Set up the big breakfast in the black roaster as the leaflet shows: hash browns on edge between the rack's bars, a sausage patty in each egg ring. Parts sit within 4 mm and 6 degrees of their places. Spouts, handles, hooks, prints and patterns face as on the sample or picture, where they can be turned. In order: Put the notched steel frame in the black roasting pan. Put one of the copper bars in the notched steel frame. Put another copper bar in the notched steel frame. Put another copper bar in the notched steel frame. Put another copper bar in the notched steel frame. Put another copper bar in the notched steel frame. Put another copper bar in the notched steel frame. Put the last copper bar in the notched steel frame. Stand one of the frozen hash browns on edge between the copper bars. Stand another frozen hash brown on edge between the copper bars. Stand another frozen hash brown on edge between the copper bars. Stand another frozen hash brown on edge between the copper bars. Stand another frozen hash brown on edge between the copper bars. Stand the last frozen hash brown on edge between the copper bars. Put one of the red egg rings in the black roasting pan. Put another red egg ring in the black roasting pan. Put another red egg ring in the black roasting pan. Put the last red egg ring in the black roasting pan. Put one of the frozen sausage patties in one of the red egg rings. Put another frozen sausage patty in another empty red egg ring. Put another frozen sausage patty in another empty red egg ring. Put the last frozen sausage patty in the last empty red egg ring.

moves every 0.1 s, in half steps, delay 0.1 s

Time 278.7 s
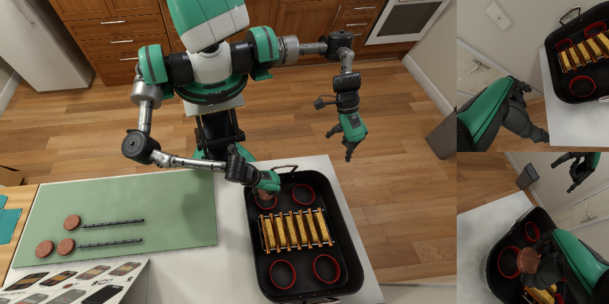C559 R532685320508598481595498532035t515512624i515581625m506544568r490542560l479540555e427652344 L592662352500600500457500590063t515507624i515400626m506457574r490459566l479461559e605635454

R501540501
R499516501499496499500
R499504501
R500498500500500500500
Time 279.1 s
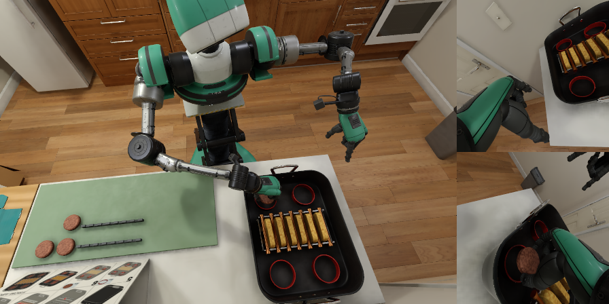C559 R534695320510598480593498537035t515512624i515581625m506544568r490542560l479540555e429657345 L592662352500600500457500590063t515507624i515400626m506457574r490459566l479461559e605635454

hold
hold
R500504500500500503500
R500508500502500507500
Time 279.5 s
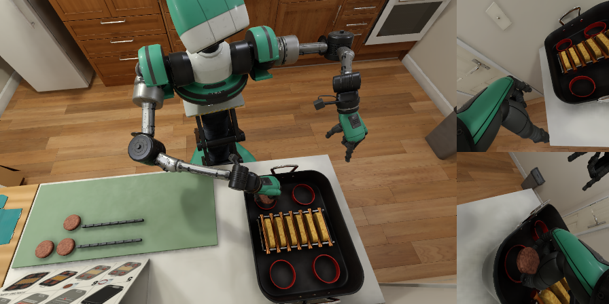C559 R534695320510598481593498537035t515512624i515581625m506544568r490542560l479540555e429656345 L592662352500600500457500590063t515507624i515400626m506457574r490459566l479461559e605635454

R501514501500500508500
R501518501502500507500
R500518500
R500516500t501504500i500496500
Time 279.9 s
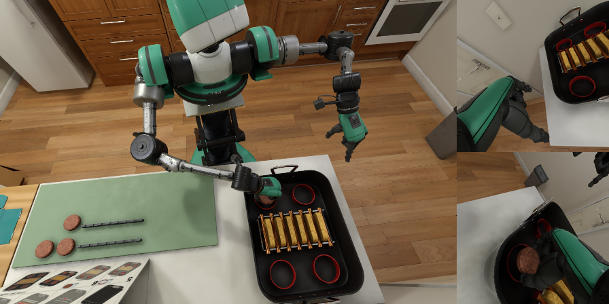C559 R534697320505598481593502537035t515512624i515581625m506544568r490542560l479540555e431656345 L592662352500600500457500590063t515507624i515400626m506457574r490459566l479461559e605635454

Rt500501500i500499500
Rt500499500i500501500
Rt500499500i500501500
Rt500498500i500502500
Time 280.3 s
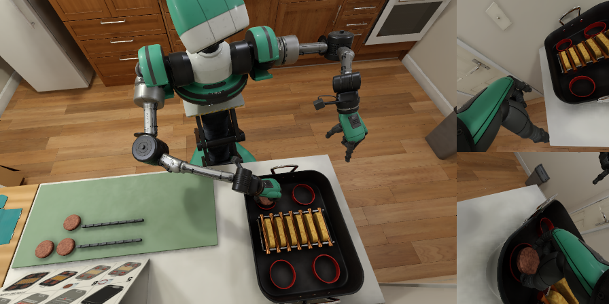C559 R534700320505598482593502537036t516511624i515582625m506544568r490542560l479540555e432657346 L592662352500600500457500590063t515507624i515400626m506457574r490459566l479461559e605635454

Rt500497500i500502500
R499500501499500501500i500503500m500500503r500500502l500500502
Rm500500505e499492499
Rm500500505l500500503
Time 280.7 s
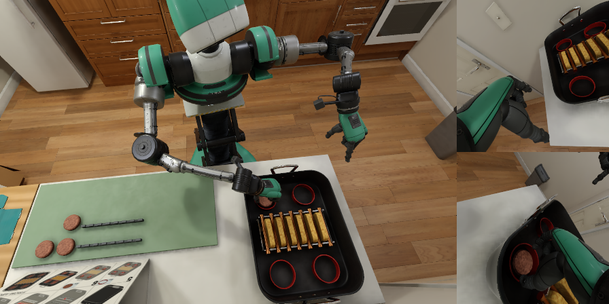C559 R534700320505598481593503537040t515509624i515584625m506544568r490541560l479540555e432657346 L592662352500600500457500590063t515507624i515400626m506457574r490459566l479461559e605635454

Rm500500503r500500502
Rm500500502
R500500500r500500502l500500501
Rr499500502
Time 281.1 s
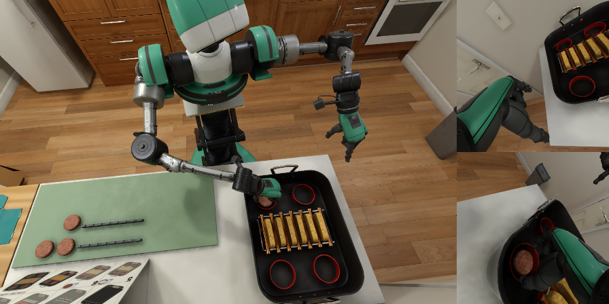C559 R534700320504598481593503537042t516508624i515585625m506543574r490541563l478540558e432656345 L592662352500600500457500590063t515507624i515400626m506457574r490459566l479461559e605635454

Rl500499501
R500490500r500499501
R500476500r500499501
R497454500
R493432499l501500500
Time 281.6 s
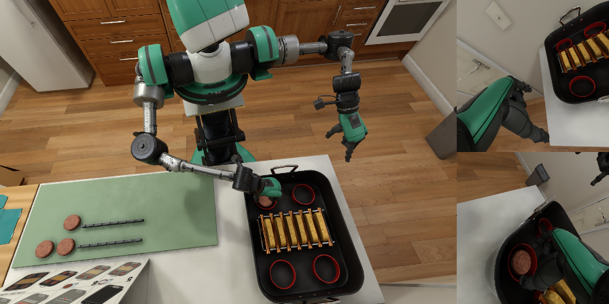C559 R534697320504598481593503537042t516508624i515585625m506543574r490540565l478539559e432655345 L592662352500600500457500590063t515507624i515400626m506457574r490459566l479461559e605635454

R484412494499504499500r500500501
R468402491499506499500
R448406486499508501500e457456491
R430422483499510501500e440462495
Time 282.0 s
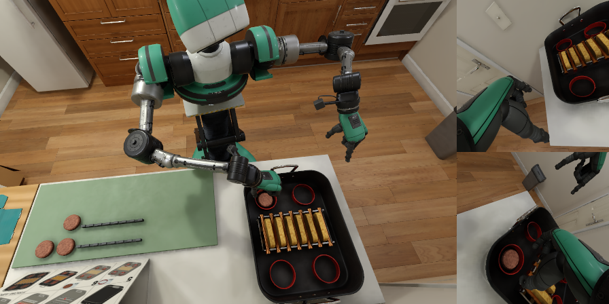C559 R529679319505598480594502535042t516508624i515585625m506543574r490540566l479539559e429649344 L592662352500600500457500590063t515507624i515400626m506457574r490459566l479461559e605635454

R411446480497514500500e424476502
R398468476497516500500e411490509
R391488475497518500500e405498517
R388506475496520502500
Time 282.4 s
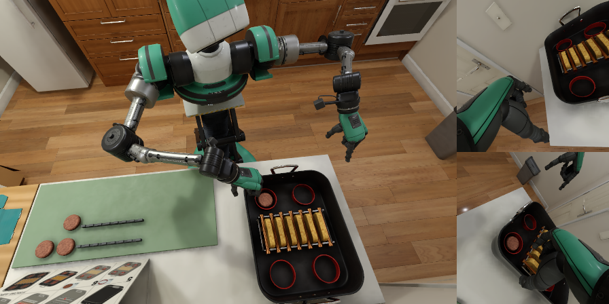C559 R511669314503597478597503525042t516508624i515585625m506543574r490540566l479539559e414644344 L592662352500600500457500590063t515507624i515400626m506457574r490459566l479461559e605634454

R387512474496522502500
R387516474496522502500
R388518475496522502500
R388518475496522502500
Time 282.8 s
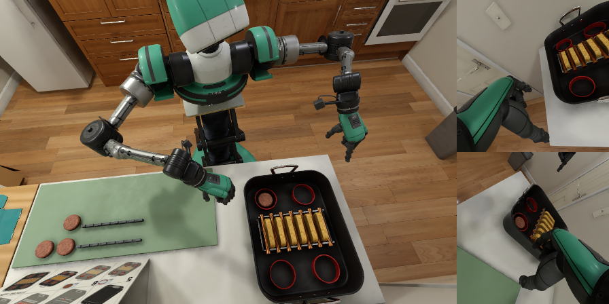C559 R488672309499597474599504510042t516508624i515585625m506543574r490540566l479539559e394645350 L592662352500600500457500590063t515507624i515400626m506457574r490459566l479461559e605635454

R389518474496522502500e421492553
R389518474496522502500e427488555
R388518475496522502500e431486559
R388518475497520500500
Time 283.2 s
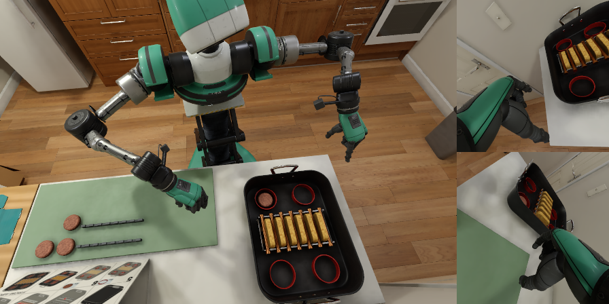C559 R466676303494596472600505495042t516508624i515585625m506543574r490540566l479539559e378644361 L592662352500600500457500590063t515507624i515400626m506457574r490459566l479461559e605635454

R388518475497520500500
R389518474496522502500
R389518474496522502500
R389518474496522502500
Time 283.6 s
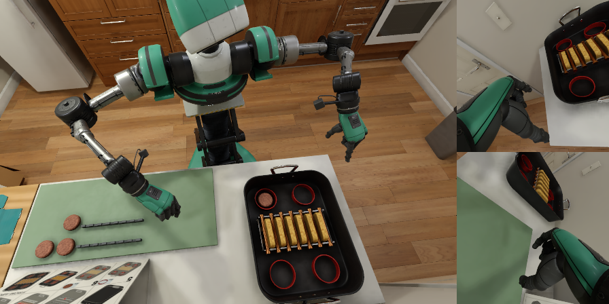C559 R443679298490595470598504480042t516508624i515585625m506543574r490540566l479539559e367642373 L592662352500600500457500590063t515507624i515400626m506457574r490459566l479461559e605635454

R388518473494522500500
R388518473494522500500
R387518474496522502500
R388518473496522502500
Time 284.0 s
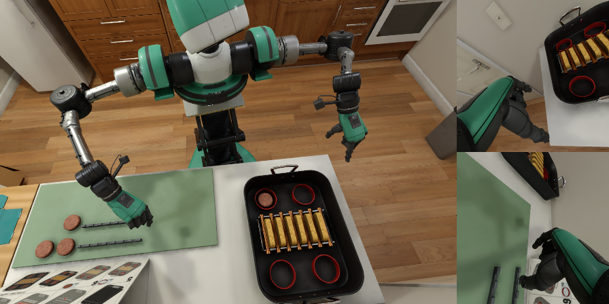C559 R423683293486594469594503467042t516508624i515585625m506543574r490540566l479539559e360639383 L592662352500600500457500590063t515507624i515400626m506457574r490459566l479461559e605635454

R389518474496522502500
R389518474496520502500
R388518475494520500500
R389518474494522500500
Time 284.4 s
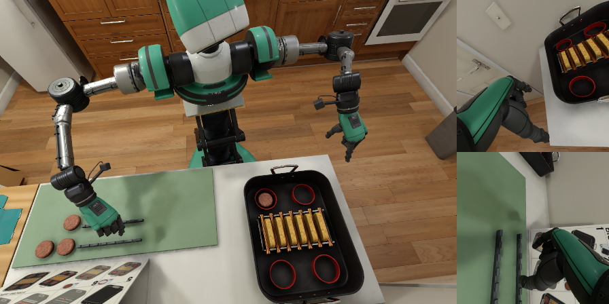C559 R397687287480593469587503452042t516508624i515585625m506543574r490540566l479539559e357636390 L592662352500600500457500590063t515507624i515400626m506457574r490459566l479461559e605635454

R388518473494522500500
R388518473496522502500
R388518473496522502500
R389516474495522503500
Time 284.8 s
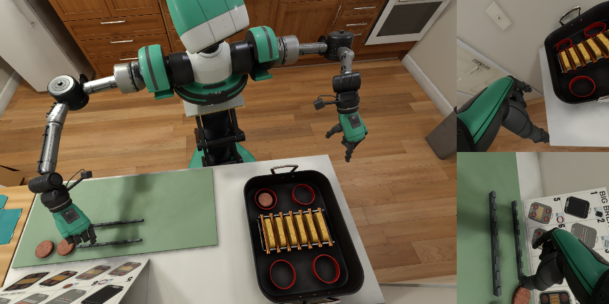C559 R377690282476592469580501440042t516508624i515585625m506543574r490540566l479539559e357635391 L592662352500600500457500590063t515507624i515400626m506457574r490459566l479461559e605635454

R389518474493522502500
R388518473494522500500
R392516474494522500500
R399516475496520502500
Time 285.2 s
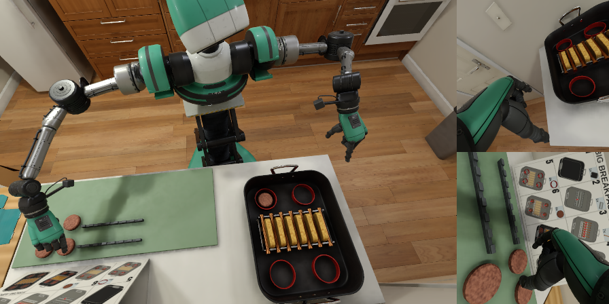C559 R351694276471591471569498427042t515508624i515585625m506543574r490540566l479539559e358638389 L592662352500600500457500590063t515507624i515400626m506457574r490459566l479461559e605635454

R417512479496516502500
R440508484496512502500
R465504491
R484502497499504501500
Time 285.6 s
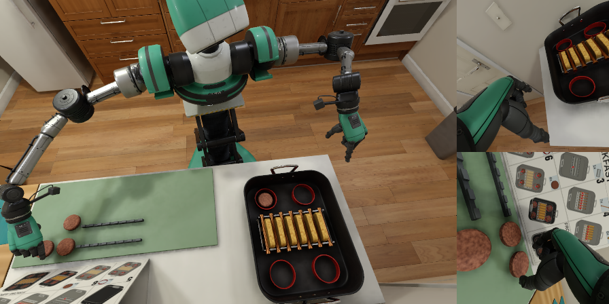C559 R336697272468590472561497421042t515508624i515585625m506543574r490540566l479539559e361642382 L592662352500600500457500590063t515507624i515400626m506457574r490459566l479461559e605635454

hold
hold
hold
R500504500
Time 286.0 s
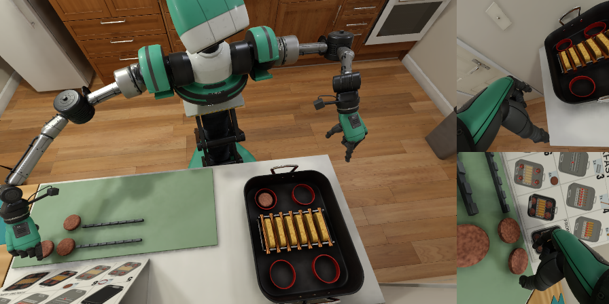C559 R335697272467590472560497420042t515508624i515585625m506543574r490540566l479539559e361643381 L592662352500600500457500590063t515507624i515400626m506457574r490459566l479461559e605635454

R499510501e501494499
R500516503
R499516501499500501500
R500522503
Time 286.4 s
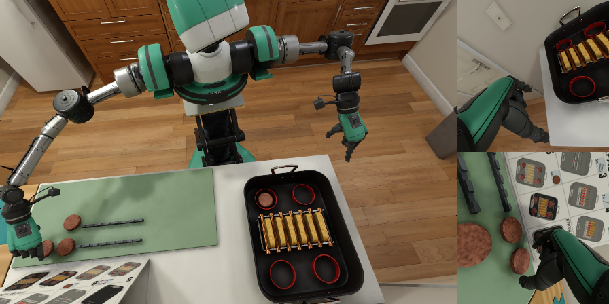C559 R335698272467590472560497420042t515508624i515585625m506543574r490540566l479539559e361642381 L592662352500600500457500590063t515507624i515400626m506457574r490459566l479461559e605634454

R500520500
R501516499
R500512500
R500508500
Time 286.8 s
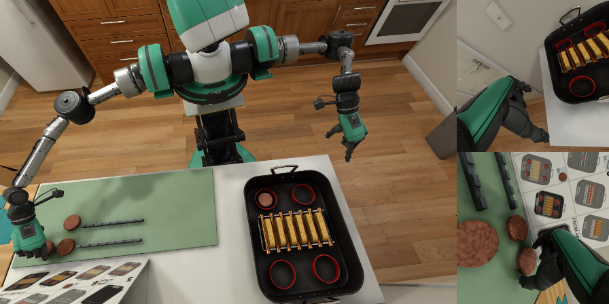C559 R335703272466590471560497420042t515508624i515585625m506543574r490540566l479539559e362643381 L592662352500600500457500590063t515507624i515400626m506457574r490459566l479461559e605634454

hold
hold
R501498501t499502500i500496500
Rt499504500i500494500
Rt500504500
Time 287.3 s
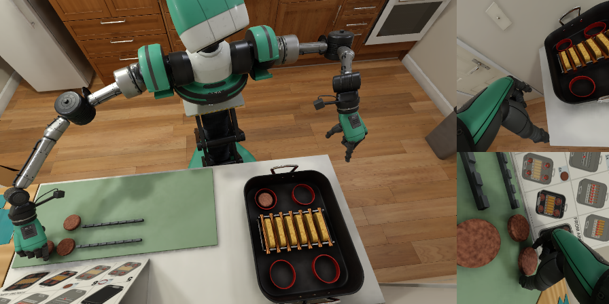C559 R335704272466590471560497420041t515508624i515584625m506543574r490540566l479539559e362643381 L592662352500600500457500590063t515507624i515400626m506457574r490459566l479461559e605634454

Rt500504500i500495500
Rt500501500i500497500
Rt500504500i500495500m500500498r500500497l500500498
Rm500500497
Rt501506500i501495500m500500497r500500497l500500497
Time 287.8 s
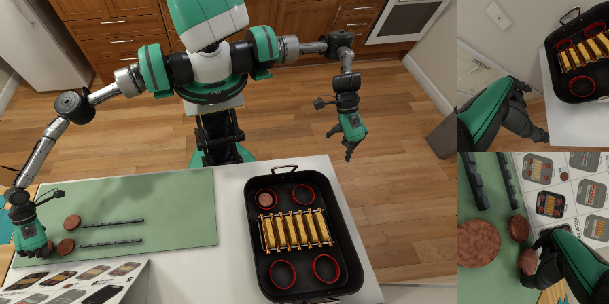C559 R335704272466590471560497420036t515510624i515579625m506544573r490540565l479539558e362643381 L592662352500600500457500590063t515507624i515400626m506457574r490459566l479461559e605634454

Rm500500497r500500497
Rm500500497l501501498
Rm500500497r500501498
hold
R500492500
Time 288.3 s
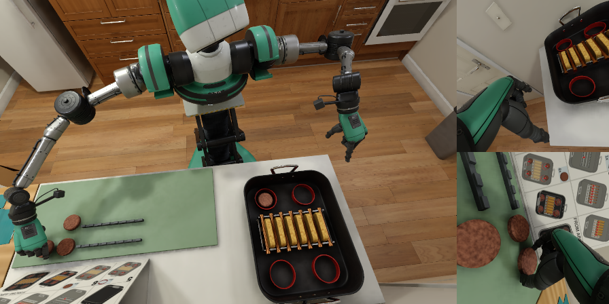C559 R335704272466590471560497420036t515511625i515579625m506544568r490541561l479540555e362643381 L592662352500600500457500590063t515507624i515400626m506457574r490459566l479461559e605634454

R500480500
R503466500
R513456501
R533454502500498500500
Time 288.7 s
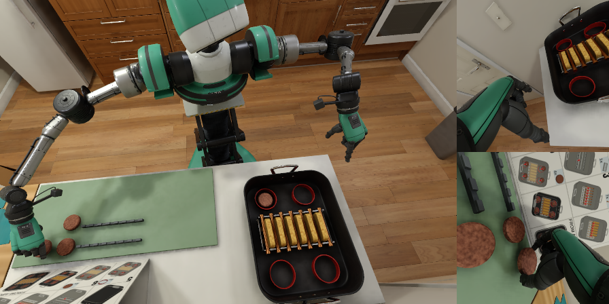C559 R335699272466590471560497420036t515511625i515579625m506544568r490541561l479540555e361642381 L592662352500600500457500590063t515507624i515400626m506457574r490459566l479461559e605634454

R557458502
R580466504500496500500
R599474503500494500500
R612484503501490499500
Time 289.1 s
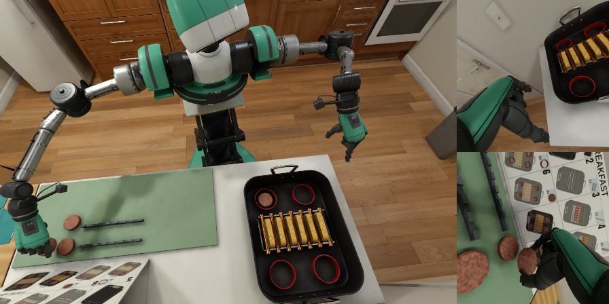C559 R348691273467590471562497421036t515511625i515579625m506544567r490541561l479540555e359639386 L592662352500600500457500590063t515507624i515400626m506457574r490459566l479461559e605634454

R616492504501490499500
R616496504501490499500
R616498504500492500500
R616500504500492500500
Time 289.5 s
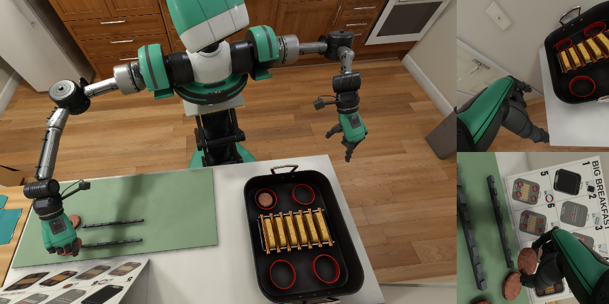C559 R371690273469590469567497425036t515511625i515579625m506544567r490541561l479540555e358637388 L592662352500600500457500590063t515507624i515400626m506457574r490459566l479461559e605634454

R616500504500492500500
R616500504500490497500
R615500506500490497500
R611500505501492499500
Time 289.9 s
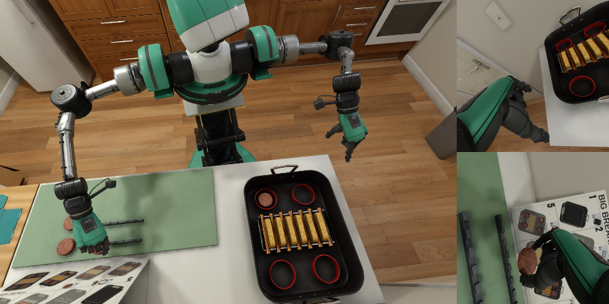C559 R394690274471590467571497430036t515511625i515579625m506544567r490541561l479540555e360639385 L592662352500600500457500590063t515507624i515400626m506457574r490459566l479461559e605634454

R604498504500492500500e518514468
R585498503500494500500e518506468
R561498503500496500500e514502475
R536498502e508508488
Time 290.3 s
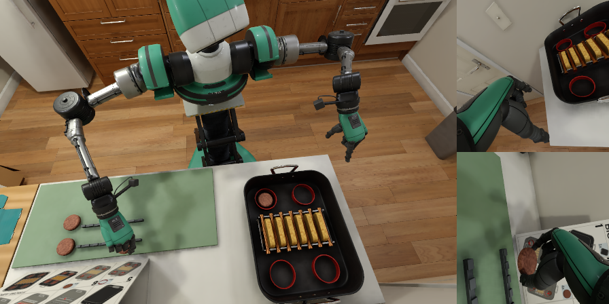C559 R414690275472590466574498433036t515511625i515579625m506544567r490541561l479540555e363642378 L592662352500600500457500590063t515507624i515400626m506457574r490459566l479461559e605635454

R516498500500498500500e503504497
hold
hold
hold
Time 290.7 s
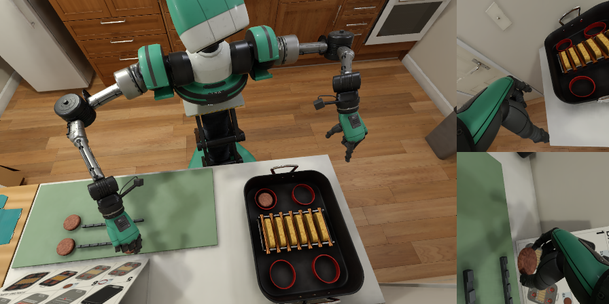C559 R417690275473590466575497434036t515511625i515579625m506544567r490541561l479540555e364642376 L592662352500600500457500590063t515507624i515400626m506457574r490459566l479461559e605634454

B500501501
B502509505
B505523514
R504498501 B508540524
B510551531
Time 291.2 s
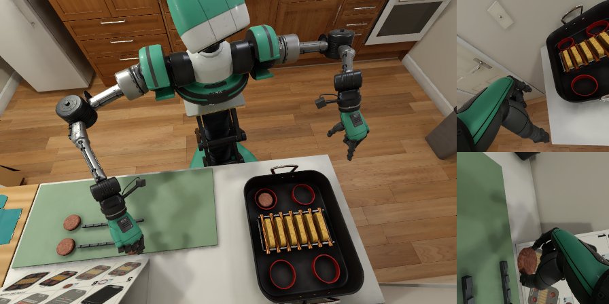C559 R421690274474590466576497435036t515511625i515579625m506544567r490541561l479540555e369642375 L595661354501600500456500590063t515507624i515400626m506457574r490459566l479461559e609635457

B510555533
B510551530
B508540524
B505522514
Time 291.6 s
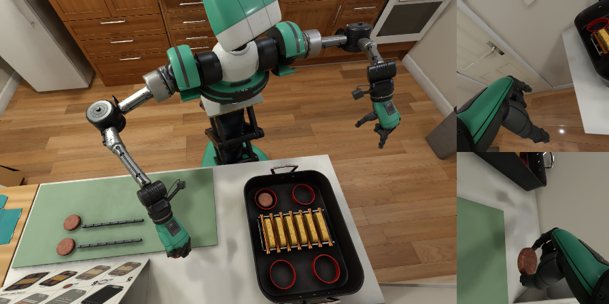C559 R460690273476590463581498442036t515511625i515579625m506544567r490541561l479540555e396642368 L627663367499600500448499585063t515507624i515400626m506457574r490459566l479461559e628635470

hold
hold
hold
hold
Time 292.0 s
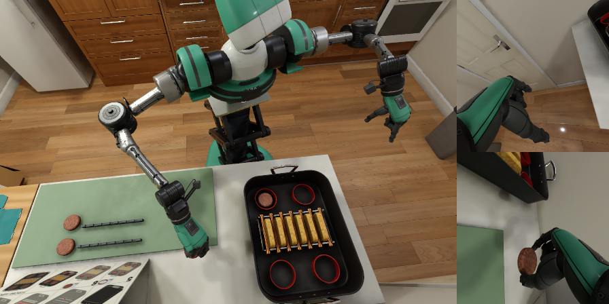C559 R469690273477590463583498444036t515511625i515579625m506544567r490541561l479540555e404642366 L633662371499600500446500584063t515507624i515400626m506457574r490459566l479461559e633635474

hold
hold
hold
hold
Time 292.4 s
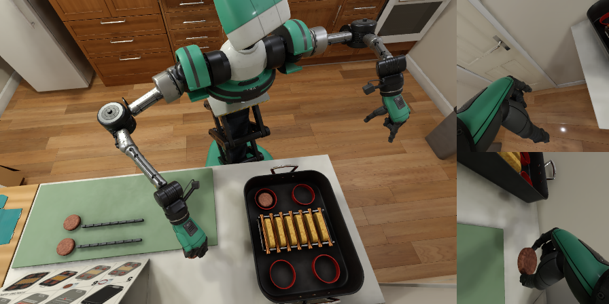C559 R469690273477590463583498444036t515511625i515579625m506544567r490541561l479540555e404642366 L633662371500600500446500584063t515507624i515400626m506457574r490459566l479461559e633635474

hold
hold
R515494498
R529490494500498500500
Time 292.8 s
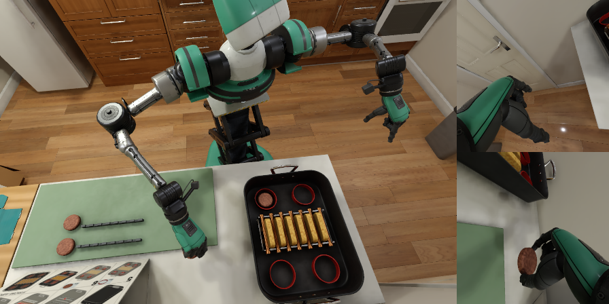C559 R469690273477590463583498444036t515511625i515579625m506544567r490541561l479540555e404642366 L633662371500600500446500584063t515507624i515400626m506457574r490459566l479461559e633635474

R556482488500496500500
R574478483500494500500t499505500r500501499l500500499
R594472479500494500500
R601468477499494501500
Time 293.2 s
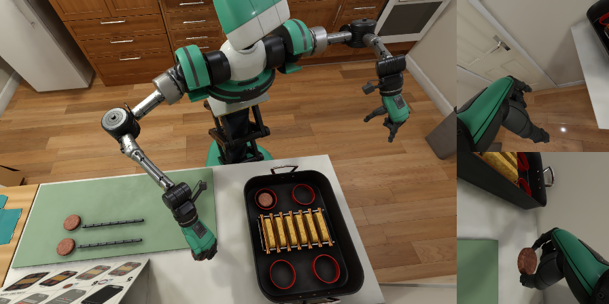C559 R479687271478590463584498446036t515511625i515579625m506544567r490541560l479540555e409644361 L633662371500600500446500584063t515507624i515400626m506457574r490459566l479461559e633635474

R606466477497494500500
R608466478499492499500
R606468477499492499500e586496451
R606468477499494501500e588490458
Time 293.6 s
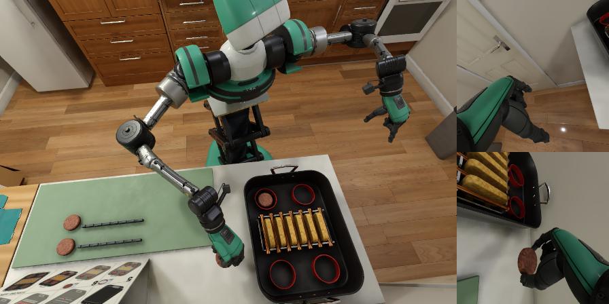C559 R500681266480590461586498450036t514511625i515579625m506544567r490542560l479540554e424647350 L633662371500600500446500584063t515507624i515400626m506457574r490459566l479461559e633635474

R603470477497494500500e589488464
R598478480499494499500
R590488481499494499500
R583498482500494500500
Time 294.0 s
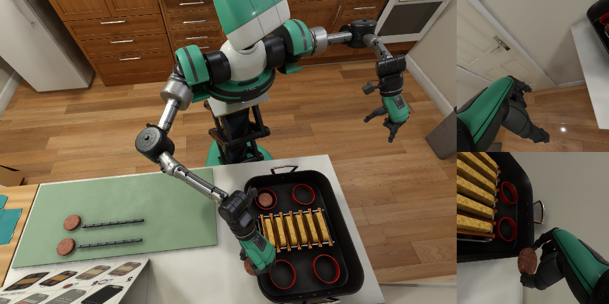C559 R518676262481590460588498453036t514511625i515579625m506544567r490542560l479540554e442645342 L633662371500600500446500584063t515507624i515400626m506457574r490459566l479461559e633635474

R573512484497494500500
R566524486497496500500t501505499
R553540488499496499500
R545552492500496500500
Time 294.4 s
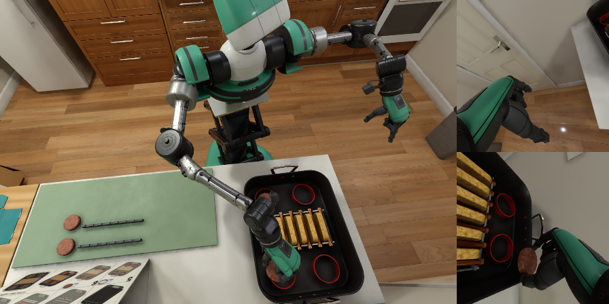C559 R536677258483590459590498457036t514511625i515579626m506544567r490542560l479540554e458645340 L633662371500600500446500584063t515507624i515400626m506457574r490459566l479461559e633635474

R529564494499494499500
R521568497
R510558498499496499500
R506542500
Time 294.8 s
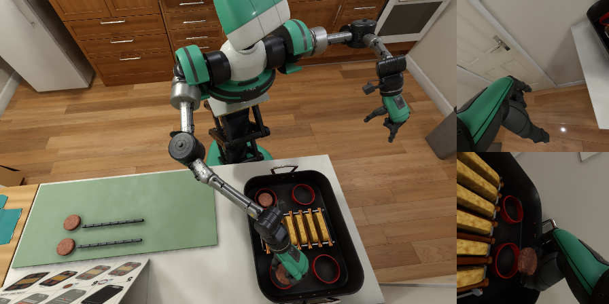C559 R543689257484590459591497460036t515511624i515579626m506544567r490542560l479540554e465649341 L633662371500600500446500584063t515507624i515400626m506457574r490459566l479461559e633635474

R500522500500498500500
hold
hold
hold
